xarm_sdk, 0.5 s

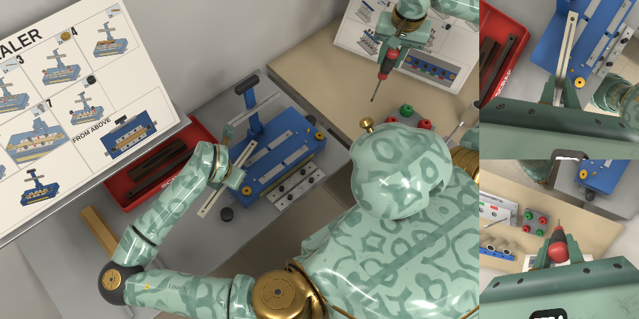R 410 -316 285, 0 0 -100, 78 63 -1, 29. L 434 133 111, 18 -32 -93, -91 -42 -3, 17. Base. Camera 1 392 1096, 41 -27 -87, -55 -83 1
right.set_servo_cartesian([409.6, -315.5, 285.3, -179.7, 0.1, 129.1])
right.set_gripper_position(221)
left.set_servo_cartesian([434.4, 133.4, 111.3, -178.2, -21.3, -65.6])
left.set_gripper_position(130)
base.move(0.0, 0.0, 0.0)

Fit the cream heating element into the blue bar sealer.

right.set_servo_cartesian([409.4, -315.7, 285.5, -179.7, 0.0, 129.1])
right.set_gripper_position(3)
left.set_servo_cartesian([436.1, 11.7, 109.6, -179.9, -25.0, -80.5])
left.set_gripper_position(0)
base.move(0.1, -0.1, 0.0)
